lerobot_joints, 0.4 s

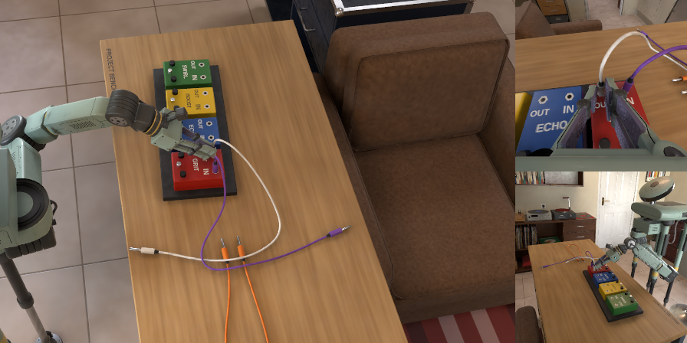R joints -99 71 60 133 100 73 -16, 666 185 93, 79 -17 -59, -21 -98 0, 13. Torso joints 591. Base. Camera 468 -905 1540, 17 56 -81, 97 -21 6
{"j1.pos": -98.8, "j2.pos": 71.1, "j3.pos": 59.6, "j4.pos": 133.0, "j5.pos": 99.6, "j6.pos": 73.1, "j7.pos": -16.0, "grip.pos": 11, "t1.pos": 590.7, "forward.pos": 0.0, "left.pos": 0.0, "turn_left.pos": 0.0}

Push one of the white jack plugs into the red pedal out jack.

{"j1.pos": -98.4, "j2.pos": 72.3, "j3.pos": 59.0, "j4.pos": 132.5, "j5.pos": 98.4, "j6.pos": 74.1, "j7.pos": -16.5, "grip.pos": 0, "t1.pos": 590.8, "forward.pos": 0.0, "left.pos": -0.1, "turn_left.pos": 0.0}
